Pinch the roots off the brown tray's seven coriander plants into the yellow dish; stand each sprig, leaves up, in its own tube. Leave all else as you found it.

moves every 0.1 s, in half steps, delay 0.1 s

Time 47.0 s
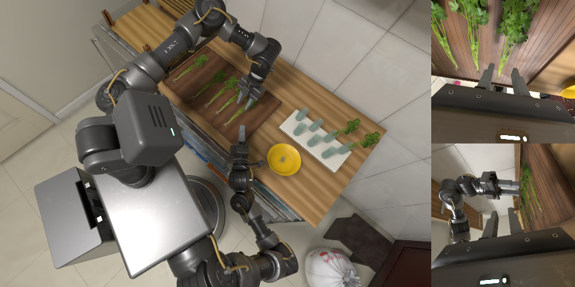C568 R532700350506500600500600500022e561709227 L536716385475593474571500429038e498621409

hold
hold
L499518497500500500497
L498536495500500500496
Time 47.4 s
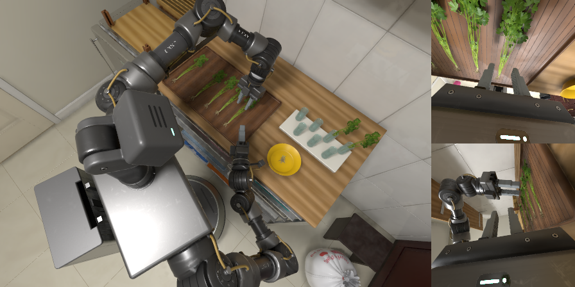C568 R532700350506500600500600500022e561709227 L536716385475593474571500429038e498621409

L498546495
L499542497502500501497
L500534500
L500526500
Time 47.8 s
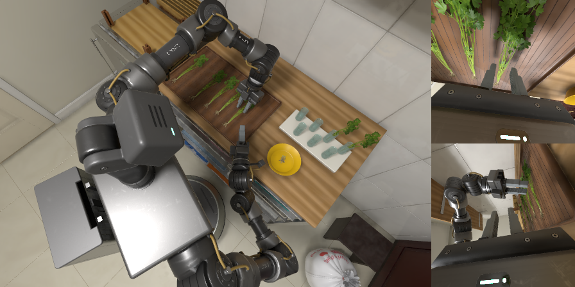C568 R532700350506500600500600500022e561709227 L536722384474593474571500429031e499627409

hold
L500506500
hold
L500500500500500500497
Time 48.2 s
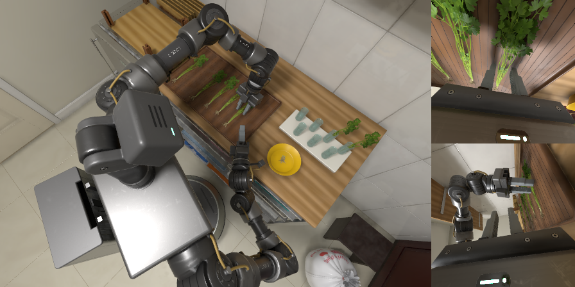C568 R532700350506500600500600500022e561709227 L536727384474593475571500429031e500629408

L500498500500500500496
hold
L500500500500500500497
hold
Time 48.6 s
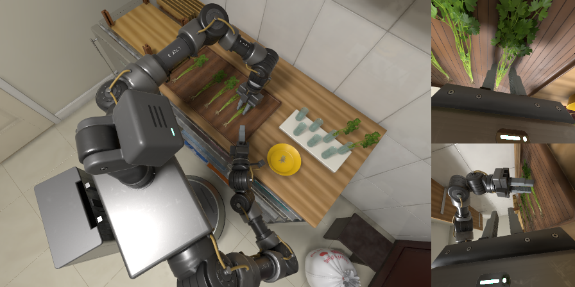C568 R532700350506500600500600500022e561709227 L536727384474593475571500429027e500629408

L498500499500500500497
hold
hold
hold
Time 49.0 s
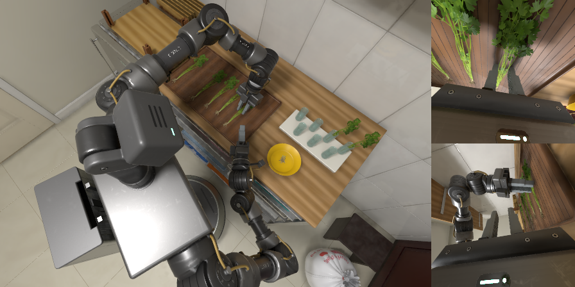C568 R532700350506500600500600500022e561709227 L536727384474593475571500429021e500629408

L500500500500500500497
L500500500500500500496
L500500500500500500509
L500500500500500500497
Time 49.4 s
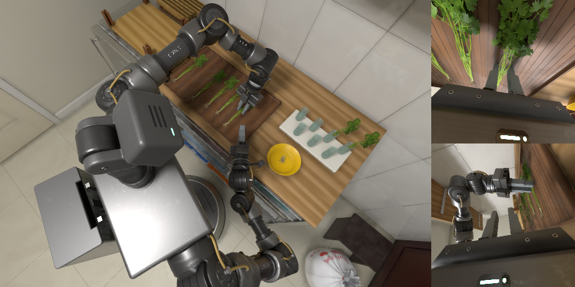C568 R532700350506500600500600500022e561709227 L536727384474593475571500429019e500629408

hold
hold
L500500500500500500496
L500500500500500500509
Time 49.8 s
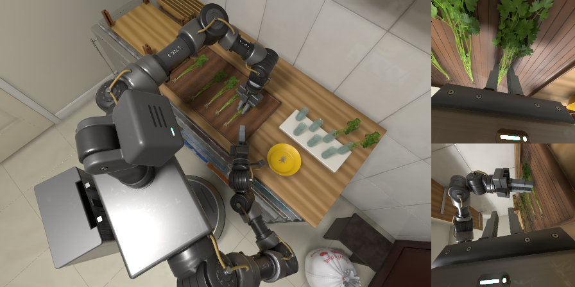C568 R532700350506500600500600500022e561709227 L536727384474593475571500429018e500629408

hold
L500500500501500498509
hold
hold
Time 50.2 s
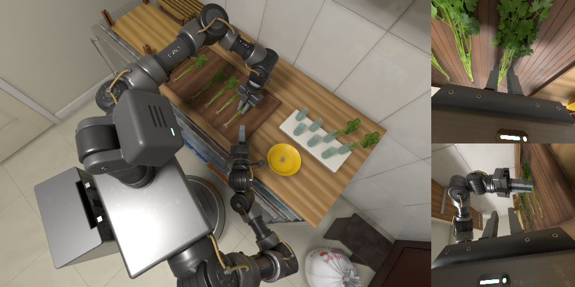C568 R532700350506500600500600500022e561709227 L536727384474593475571500429018e500629409

hold
L500480500
L500458500499498502500
L503434499500492500500
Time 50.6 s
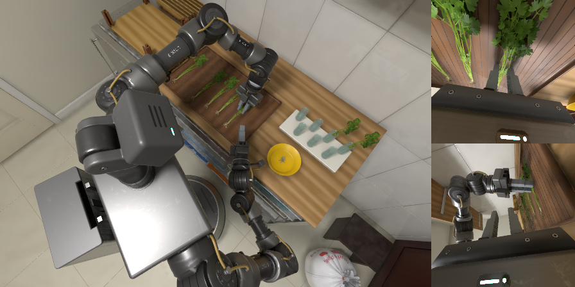C568 R532700350506500600500600500022e561709227 L536726384475593475571500429018e499629409

L503422497500488500500
L510416495500480500500
L515420493497472501500
L518436492497468501500
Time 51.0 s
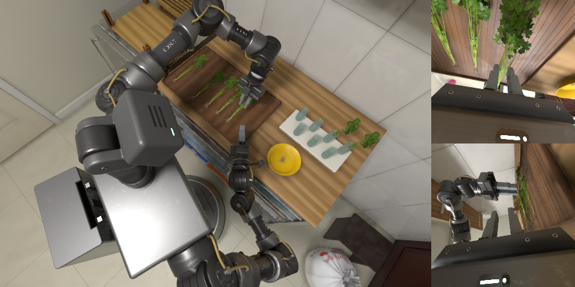C568 R532700350506500600500600500022e561709227 L537712384477594473576500435018e496620411

L518454492499470502500
L517470494500474500500
L515478493500480500500
L510488495500484500500
